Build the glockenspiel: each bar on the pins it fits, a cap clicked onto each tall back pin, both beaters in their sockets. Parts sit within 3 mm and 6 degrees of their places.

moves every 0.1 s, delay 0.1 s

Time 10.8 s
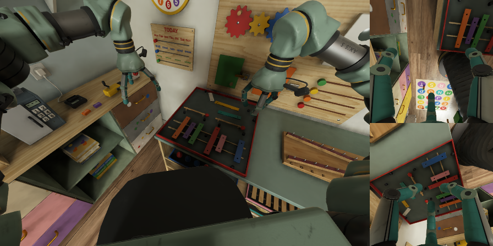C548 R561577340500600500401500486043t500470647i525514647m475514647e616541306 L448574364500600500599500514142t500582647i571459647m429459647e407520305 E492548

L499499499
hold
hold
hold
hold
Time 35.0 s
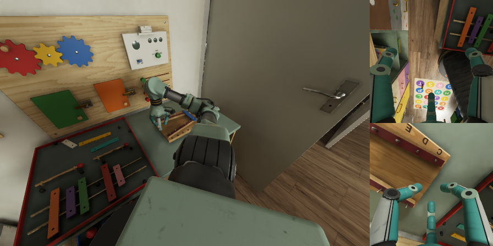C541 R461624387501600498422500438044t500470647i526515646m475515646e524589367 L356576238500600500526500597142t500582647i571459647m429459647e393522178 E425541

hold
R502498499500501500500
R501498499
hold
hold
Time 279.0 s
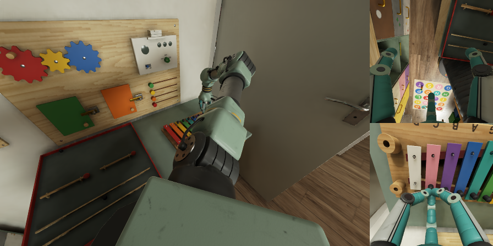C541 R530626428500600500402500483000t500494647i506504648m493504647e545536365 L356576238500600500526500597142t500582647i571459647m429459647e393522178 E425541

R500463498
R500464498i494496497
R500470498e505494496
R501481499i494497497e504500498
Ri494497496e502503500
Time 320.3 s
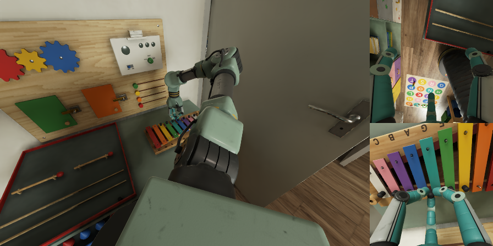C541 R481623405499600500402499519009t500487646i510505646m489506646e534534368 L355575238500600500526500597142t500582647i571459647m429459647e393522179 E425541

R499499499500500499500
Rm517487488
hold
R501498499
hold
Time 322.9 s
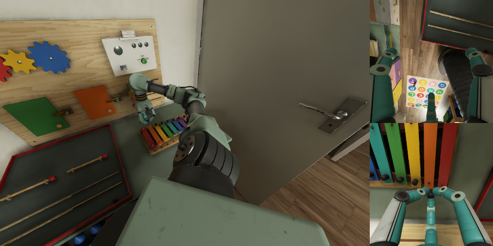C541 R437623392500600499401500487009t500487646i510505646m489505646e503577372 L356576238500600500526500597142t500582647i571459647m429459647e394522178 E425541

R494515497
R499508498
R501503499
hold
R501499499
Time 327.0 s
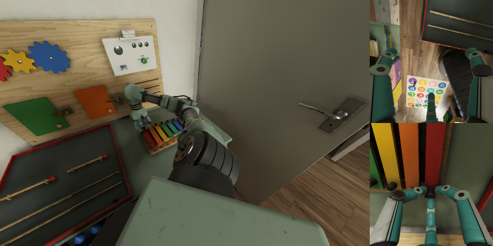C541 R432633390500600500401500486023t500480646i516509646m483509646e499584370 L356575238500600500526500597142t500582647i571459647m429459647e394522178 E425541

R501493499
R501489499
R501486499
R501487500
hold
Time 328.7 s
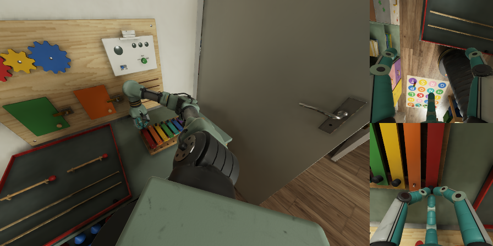C541 R432629390500600500401500486006t500491647i510506646m490506647e499581371 L356575238500600500526500597142t500582647i571459647m429459647e394522178 E425541

Rt500505500i496498500m504498500
Ri496498500m505498500
R501499499i496497500m505497500
R501502499t500504498i496497498m504497498
R501505499t500506497i494496496m506496496
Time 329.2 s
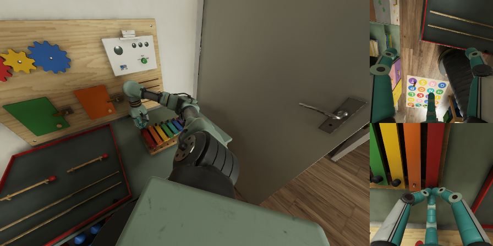C541 R432629390500600500401500486000t500493648i507504648m493504648e499581371 L356575238500600500526500597142t500582647i571459647m429459647e394522178 E425541

R501508499i494496496m506496496
R501511498t500508496i492495495m509494494
R500515498
R500517498m509494495
R500517499t500508497
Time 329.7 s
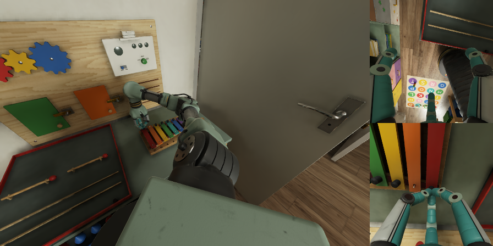C541 R432630391499600501401499486000t500494647i507505647m493505647e499582372 L356575239500600500526500597142t500582647i571459647m429459647e393522180 E425541

R500516499
R500510499
R500504499
R500496499
R500490498
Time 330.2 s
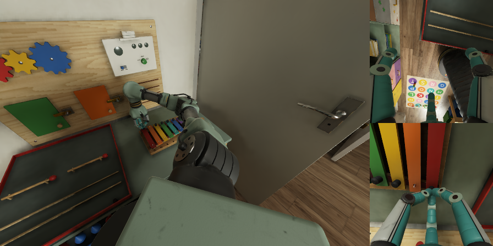C541 R432629390500600500401500486000t500495647i507505647m493505648e499582371 L356576239500600500526500597142t500582647i571459647m429459647e393522180 E425541

R500489498
R501490498i492494495m509494494
Rt500508495i490493494m510493493
Rt500509495i489493494m511492493
Rt500510494i488492493m512492492
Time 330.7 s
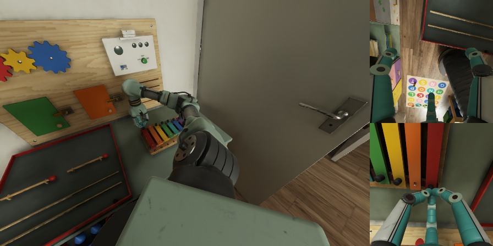C541 R432627390500600500401500486000t500495647i506505647m494505647e499580371 L356575238500600500526500597142t500582647i571459647m429459647e394521179 E425541

Rt500511494i487492492m513491491
Rt500512494i486491491m514491491
R500497498t500509496i490493494m511493494
R500490492t500504498i496497497m505497497
R499483483
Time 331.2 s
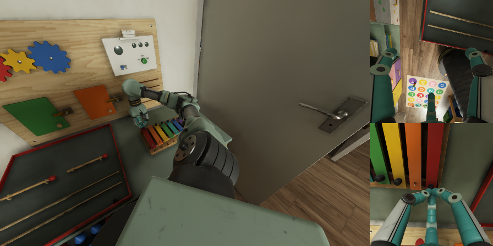C541 R432626389500600500401500486000t500495647i506505647m494505647e499580371 L356575238500600500526500597142t500582647i571459647m429459647e394522178 E425541

R498483465500501500500t500504497i496497497m505497497
R497488448
R497495434500502500500e497502499
R496498429500502500500t500504498
R496499428m505497497
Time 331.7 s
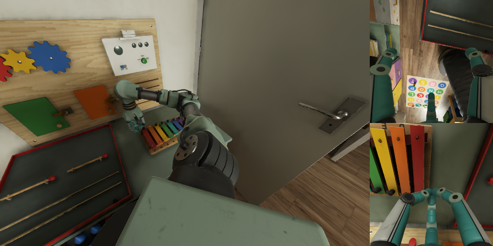C541 R431623370500600501401500488000t500494647i507505647m493505647e500578372 L356576238500600500526500597142t500582647i571459647m429459647e394522178 E425541

R496499429
R496499429499502500500
R496498429t500504498
R496498428499502500500e464507491
R496498429i496497498e460508489
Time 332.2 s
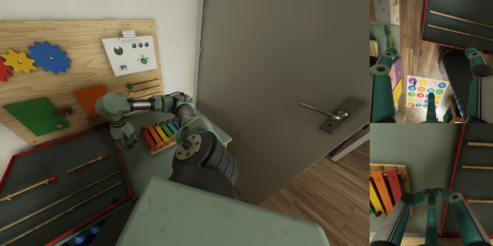C541 R429623341500600500400500490000t500494647i507505647m493505647e491579370 L356576238500600500526500597142t500582647i571459647m429459647e394522179 E425541

R496499429500502500500e455508486
R496499429e450505483
R495499429500502500500e446503479
R495499429e443502475
R496501429499502499500m504497497e443504470
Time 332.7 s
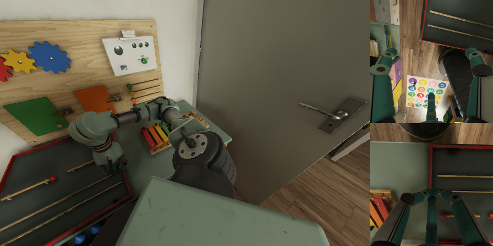C541 R427623312500600501400500492000t500494647i507505647m493505647e471581363 L356576238500600500526500597142t500582647i571459647m429459647e394522179 E425541

R496505432e445506466
R498516446500502500500e461518469
R498526462t500503498
R500526480
R501520491
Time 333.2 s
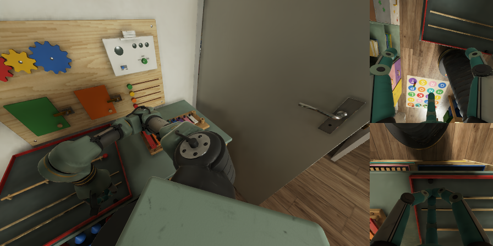C541 R426630292500600501400500494000t500494647i507505647m493505647e456587352 L356576239500600500526500597142t500582647i571459647m429459647e394522179 E425541

R501510497499500500500
R501505499
Ri496498498
hold
hold
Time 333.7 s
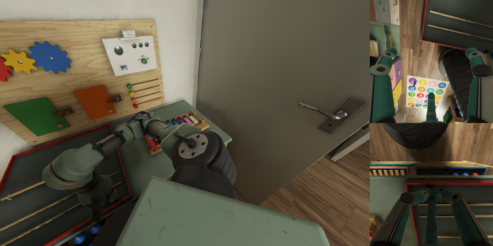C541 R425633291500600500400500494000t500494647i507505647m493505647e456590351 L356576238500600500526500597142t500582647i571459647m429459647e394522179 E425541

hold
hold
R501499500
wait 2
R503508503
R505516505
R505520505
R503516503
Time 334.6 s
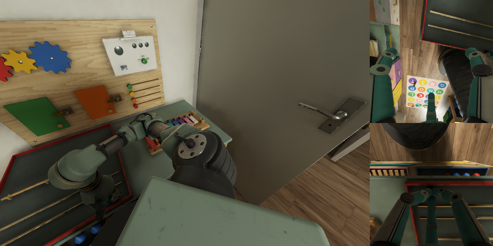C541 R426637292501600500400500494000t500494647i507505647m493505647e460593352 L356576238500600500526500597142t500582647i571459647m429459647e394522179 E425541

R500510500
R497505499
R494502498t500504498m505498498
R492501499t500507497i493496496m508496496
R490501499e496506493
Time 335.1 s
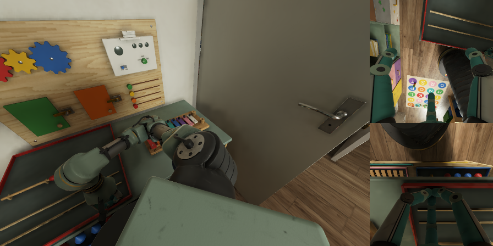C541 R425640293500600500400500494000t500494647i507505647m493505647e460595351 L356576239500600500526500597142t500582647i571459647m429459647e394522179 E425541

R489501499t500507497i492495496m508495496
R489501499t500507497
R490501499m509494495
R490502498
R490502498
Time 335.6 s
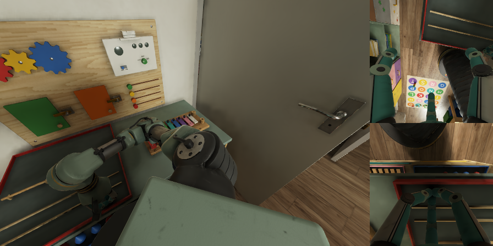C541 R420640292500600500400500494000t500494647i507505647m493505647e458596349 L356576239500600500526500597142t500582647i571459647m429459647e394522179 E425541

R490502498
R490502499
R490502499
R491502499
hold
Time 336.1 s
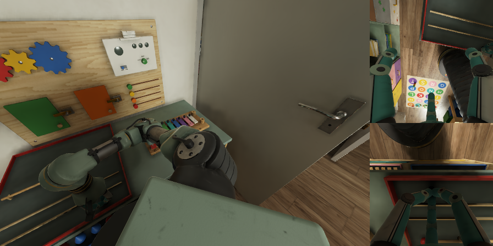C541 R416640292500600500400500494000t500494647i507505647m493505647e456596347 L356576239500600500526500597142t500582647i571459647m429459647e394522179 E425541

hold
hold
hold
R501497499t500507497i492494495
R501493499t500502498i496497497m504496497
R501491499t500493500i504501499m496501499
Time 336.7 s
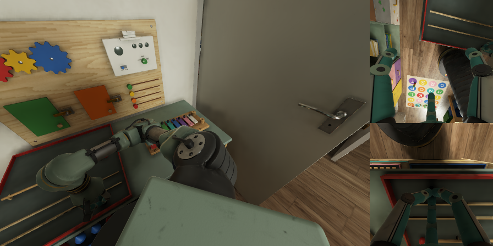C541 R415640292500600500400500494000t500495647i507505647m493505647e455595347 L356576239500600500526500597142t500582647i571459647m429459647e394522179 E425541

R501491499t500486500i510505500m490505500
Rt500487500i510505500m490505500
hold
hold
hold
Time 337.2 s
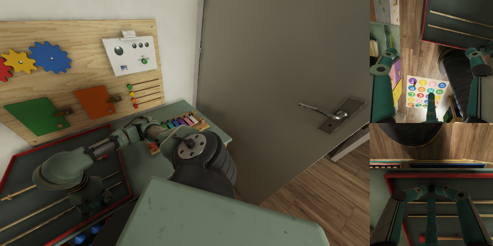C541 R415638292500600500400500494022t500481647i516509647m484509647e455594348 L356576238500600500526500597142t500582647i571459647m429459647e394522179 E425541

hold
hold
R501507499e503512496
R500515499
R500518499
R500513500
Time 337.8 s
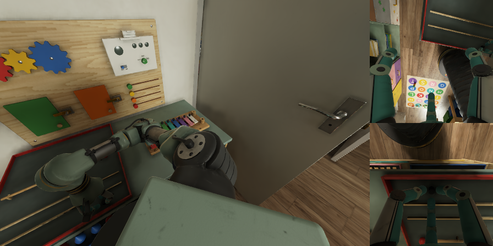C541 R415641292500600500400500494024t500480647i517510647m483510647e456597346 L356576238500600500526500597142t500582647i571459647m429459647e394521179 E425541

hold
R501502499
hold
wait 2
Rt500504500i496498500m504498500
Rt500505500
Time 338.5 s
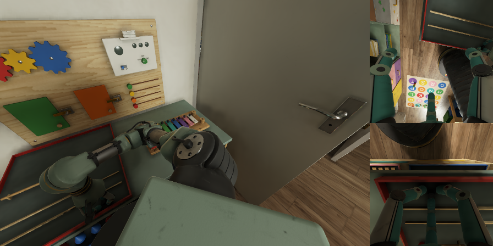C541 R415643292500600500400500494023t500481647i517510647m483510647e457599346 L356575238500600500526500597142t500582647i571459647m429459647e394521179 E425541

Rt500505500i496497500m505497500
Rt500505500i495497500m505497500
Rt500505500m505497500
Rt500501500i495497500m501500500
R501499500t500505497i493496496m508496496
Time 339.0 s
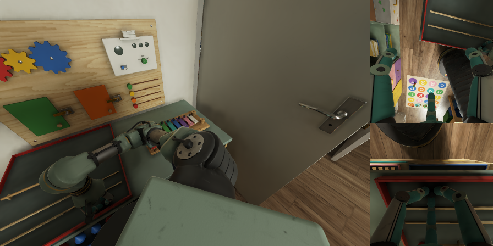C541 R415643292500600500400500494012t500486647i512507648m488507648e456599346 L356576238500600500526500597142t500582647i571459647m429459647e394521179 E425541

Rt500511493i485491490m515491490
Rt500517490i480489485m521488485
Rt500515492i481489487
Rm520490487
hold
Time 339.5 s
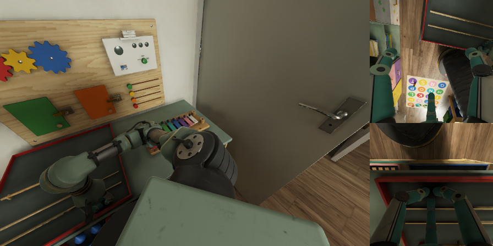C541 R415643292500600500400500494009t500488646i511506646m489505646e457599346 L356576238500600500526500597142t500582647i571459647m429459647e394521179 E425541

hold
R501484500
R501469501
R500450508e488459514
R500442517e493453519
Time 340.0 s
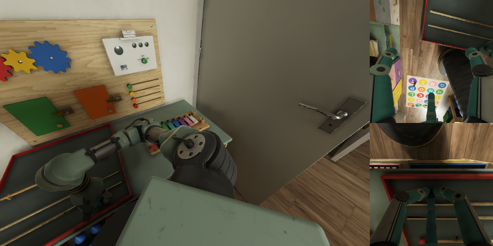C541 R415636292500600500400500494009t500488646i511506646m489506646e454592348 L356576238500600500526500597142t500582647i571459647m429459647e394521179 E425541

R499448535e507459524
R500461551500499500500e522471528
R501479564500498500500e537488530
R504490570e543497528
R509497572e546501525
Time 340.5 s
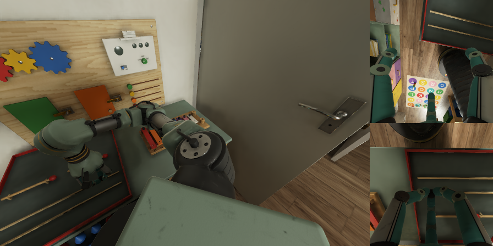C541 R415621312500600499400500493009t500488646i511506646m489506646e463581360 L356576238500600500526500597142t500582647i571459647m429459647e394522179 E425541

R513499572501499500500e547502522
R516500571501498500500e547502519
R519500570e545501516
R522501569501498500500
R524501568501498500500
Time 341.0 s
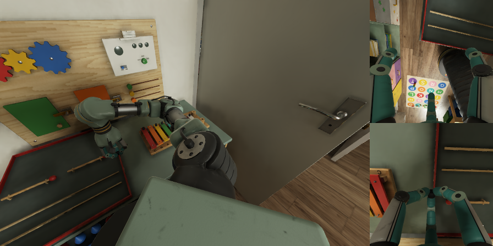C541 R421622342500600500400500491009t500488646i511506646m489506646e483581368 L356576238500600500526500597142t500582647i571459647m429459647e394522179 E425541

R526501568
R527500568501498500500e539496508
R528500567500498500500e534499505
R529500567500498500500
R529500566500498500500
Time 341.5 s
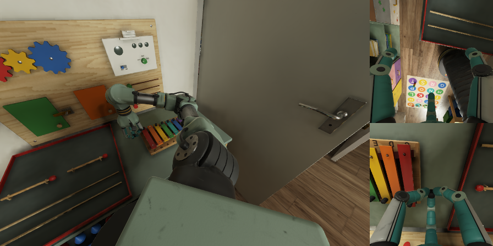C541 R431623370500600499401500488009t500488646i511506646m489506646e500579372 L356576238500600500526500597142t500582647i571459647m429459647e394522178 E425541

R529501565501498500500
R525506558
R521511548
R514514530501499500500
R508513515e500511497
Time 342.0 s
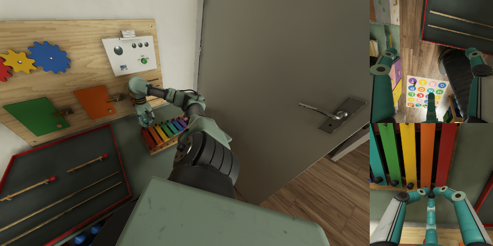C541 R441626393500600499401500486009t500488646i511506646m489506646e507578372 L356576238500600500526500597142t500582647i571459647m429459647e394522178 E425541

R503509504e498511497
hold
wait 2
R501499499
hold
hold
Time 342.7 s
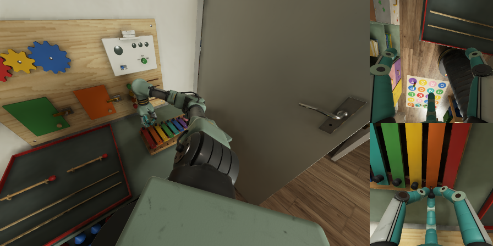C541 R441629394500600500401500486009t500488646i511506646m489506646e507580372 L356575238500600500526500597142t500582647i571459647m429459647e394522178 E425541

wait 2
R501500498
R500503498i481489487m520491488
R500505498
R500506499
R501506499
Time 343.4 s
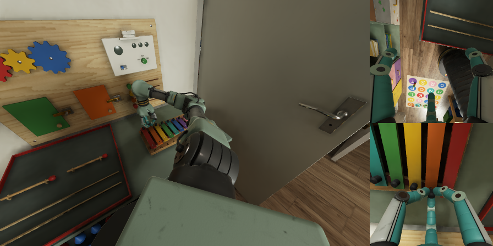C541 R441630394500600500401500485009t500488646i511506646m489506646e507581371 L356575238500600500526500597142t500582647i571459647m429459647e394522178 E425541

R501506499
R501505499
R501504499
hold
hold
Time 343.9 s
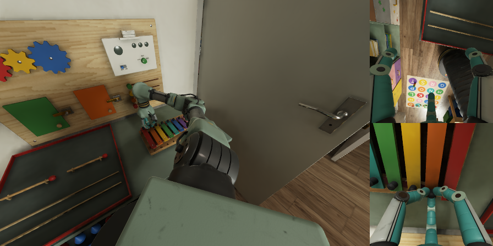C541 R441633394500600500401500486009t500488646i511506646m490506646e507582371 L356575238500600500526500597142t500582647i571459647m429459647e394522178 E425541

hold
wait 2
Rt500509496i488493493m512494494
Rt500501499i498499499m502499499
Rt500499500i501501500m499501500
Rt500498500i502501500m498501500
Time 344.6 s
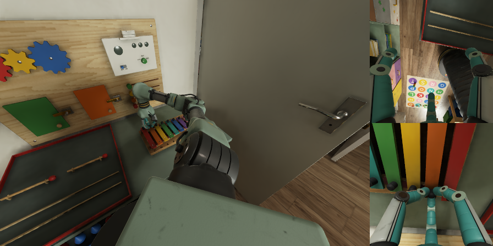C541 R441633394500600500401500486011t500487646i512506646m489506646e507582371 L356575238500600500526500597142t500582647i571459647m429459647e394522179 E425541

Rt500497500i502501500m497502500
Rt500495500i504502500m496503500
Rt500495500i504503500m496503500
Rt500497500m497502500
hold
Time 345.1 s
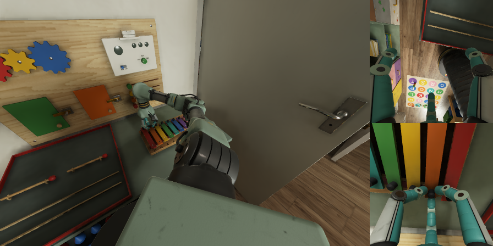C541 R441633394500600500401500486021t500481646i516509646m484509646e507583371 L356576238500600500526500597142t500582647i571459647m429459647e394522178 E425541

hold
R501496499
R501493499
R501489499
R501486499
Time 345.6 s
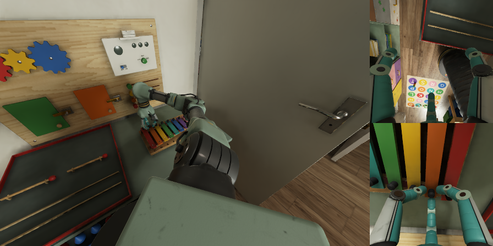C541 R441632394500600500401500485024t500480646i517510646m483510646e507582371 L356575238500600500526500597142t500582647i571459647m429459647e394522178 E425541

R500486499
hold
hold
R501498499
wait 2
Rt500504500i496498500m504498500
